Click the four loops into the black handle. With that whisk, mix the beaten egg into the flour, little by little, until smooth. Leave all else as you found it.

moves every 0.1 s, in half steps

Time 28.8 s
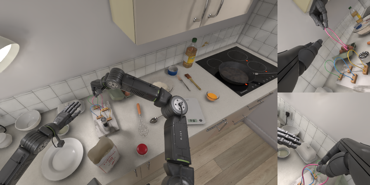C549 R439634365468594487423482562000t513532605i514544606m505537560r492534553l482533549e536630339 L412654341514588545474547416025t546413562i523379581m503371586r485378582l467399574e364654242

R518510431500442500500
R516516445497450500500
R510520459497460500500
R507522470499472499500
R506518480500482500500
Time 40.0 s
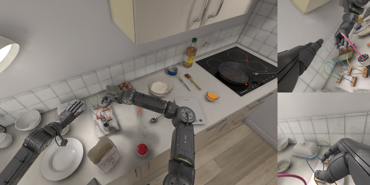C549 R441663372431565468458500591013t512521605i513557605m505537562r492533556l482533550e551650338 L414654342514588545474548416025t548413563i523379581m503371586r485378582l467400575e365654243

hold
Lt499499500
Lt501500500
hold
Lt499500500
Lt499500500
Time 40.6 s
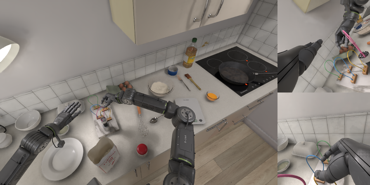C549 R441664372431565468458500591013t512521605i513557605m505537562r492533556l482533550e551650338 L412654341514588545474547416025t546412563i523379581m503371586r485378582l467399574e364654241

L500500497t501500500
R503498494
Lt501500500
R503498494 L500500497
hold
Lt501500500
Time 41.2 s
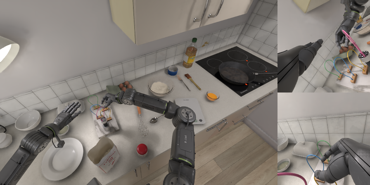C549 R441663371431565468458500591013t512521605i513557605m505537562r492533556l482533550e551650338 L412654341514588545474547416025t547413563i523379581m503371586r485378582l467399574e364654241

hold
hold
R501508499 Lt499500500
R503520497
R503532497 Lt498499500
R501540499
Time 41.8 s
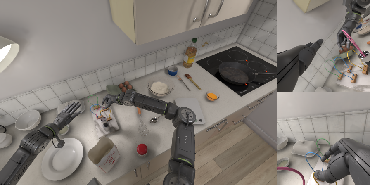C549 R441666371431564468458500591013t512521605i513557605m505537562r492533556l482533550e551651338 L412654341514588545474547416025t548413562i523379581m503371586r485378582l467398574e364654241

R501538499 Lt500499500
R501532499 Lt499500500
Lt498499500
R501510499 Lt499500500l500500499
Lt495498500
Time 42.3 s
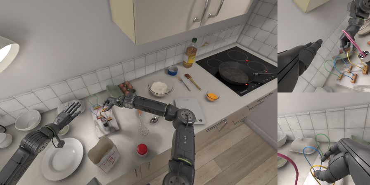C549 R441672371431564468458500591013t512521605i513557605m505537562r492533556l482533550e552654337 L412654341514588545474547416024t546412562i523379581m503371586r485378582l467399574e364654241

Lt499500500
Lt501501500l500498497
hold
Rt501506500i500496500
Lt501500500
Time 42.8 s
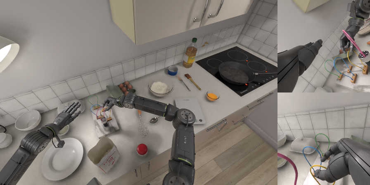C549 R441672372431565468458500591009t513524605i513555605m505537562r492533556l482533550e552654337 L412654341514588545474547416025t546413562i523379581m503371586r485378582l467399575e364654241

Rt500506500
Rt500505500i500496500
Rt500504500
Rt500505500i500496500
Rt500505500i501496500
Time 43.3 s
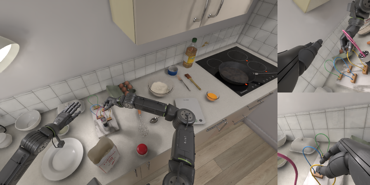C549 R441672372431565468458500591000t513532605i513550605m505537562r492533556l482533550e552654337 L412654341514588545474547416025t546413562i523379581m503371586r485378582l467399574e364654241

Rt500505500i501496500
Rt500505500i501496500
Ri500496500
Rt500503499i500498499
Rm500500499r500500499l501500499
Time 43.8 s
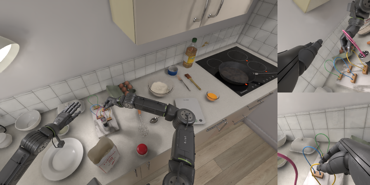C549 R441672372431565468458500591000t513535605i514547606m505537562r492533556l482533550e552654337 L412654341514588545474547416025t546413562i523379581m503371586r485378582l467399574e364654241

Rm500500498r500501498
Rt500502499
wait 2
R501496496
R503492494
R504486493
R507476493
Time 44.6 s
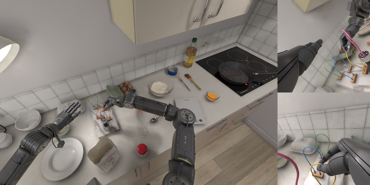C549 R442671371431565468458500591000t513535605i514547605m505537560r492534554l482533549e552654337 L412654341514588545474547416025t546413562i523379581m503371586r485378582l467399574e364654241

R516464496
R523450500
R530434504e513468499
R531418508
R530402510
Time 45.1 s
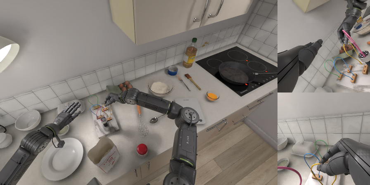C549 R446661372431565468458500591000t513535605i514547605m505537560r492534554l482533549e555649337 L412654341514588545474547416025t546413562i523379581m503371586r485378582l467399574e364654241

R530392510
R521384504500506500500
R514378497500512500500
R506376489500522500500
R500378483500530500500e483436500
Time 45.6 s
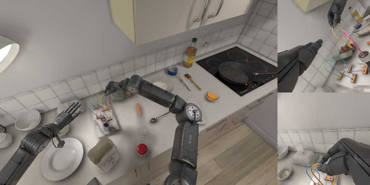C549 R450638373429565471463500593000t513535605i514547605m505537560r492534554l482533549e554640337 L412654341514588545474547416025t546413562i523379581m503371586r485378582l467399574e364654241

R496384473500540500500
R493392467500550500500
R490404459501558501500e467422493
R487418451501564501500e462410487
R484436442501566501500e456398479
